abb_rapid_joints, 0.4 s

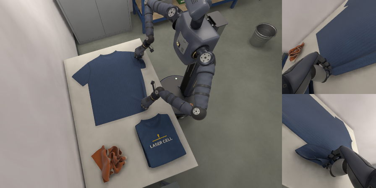R joints 46 72 -96 134 4 -63 92, 360 -255 814, 1 0 -100, 100 -3 1, 0, tips 17 47 119, 21 62 125, 4 60 124, -12 60 122, -28 62 110. L joints 64 57 -97 118 26 -60 80, 477 212 830, -3 0 -100, -100 3 3, 0, tips 10 -46 121, 18 -57 125, 3 -58 126, -12 -51 122, -28 -53 109. Torso joints 721. Base. Camera 655 701 2113, -12 -42 -90, -94 35 -4
T_ROB_R: MoveAbsJ [46.0,72.1,-95.7,134.5,3.6,-63.2,91.5], vmax, fine, tool0;
T_ROB_R: g_MoveTo 0.0;
T_ROB_R: Set_thumb [17.2,47.5,119.2];
T_ROB_R: Set_index [21.0,62.1,124.6];
T_ROB_R: Set_middle [3.7,60.5,123.5];
T_ROB_R: Set_ring [-12.3,60.1,121.5];
T_ROB_R: Set_little [-27.6,62.0,109.5];
T_ROB_L: MoveAbsJ [63.6,56.9,-97.0,117.8,25.7,-60.4,79.7], vmax, fine, tool0;
T_ROB_L: g_MoveTo 0.0;
T_ROB_L: Set_thumb [10.0,-45.9,120.7];
T_ROB_L: Set_index [17.9,-56.7,125.4];
T_ROB_L: Set_middle [2.9,-58.5,125.8];
T_ROB_L: Set_ring [-12.2,-51.4,122.0];
T_ROB_L: Set_little [-27.7,-52.7,109.3];
Set_torso [721.4];
Set_base [0.0,0.0,0.0];

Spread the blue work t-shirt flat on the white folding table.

T_ROB_R: MoveAbsJ [46.1,71.7,-95.6,133.7,4.3,-62.8,91.2], vmax, fine, tool0;
T_ROB_R: Set_thumb [19.6,68.8,107.9];
T_ROB_R: Set_index [20.3,43.2,117.7];
T_ROB_R: Set_middle [4.9,52.9,121.4];
T_ROB_R: Set_ring [-12.3,57.5,121.5];
T_ROB_R: Set_little [-27.6,59.6,109.5];
T_ROB_L: MoveAbsJ [63.7,56.8,-97.0,117.7,25.9,-60.5,79.6], vmax, fine, tool0;
T_ROB_L: Set_thumb [19.5,-72.1,106.1];
T_ROB_L: Set_index [20.0,-36.5,116.2];
T_ROB_L: Set_middle [4.2,-46.1,119.8];
T_ROB_L: Set_ring [-12.1,-50.4,121.7];
T_ROB_L: Set_little [-27.5,-53.5,109.3];
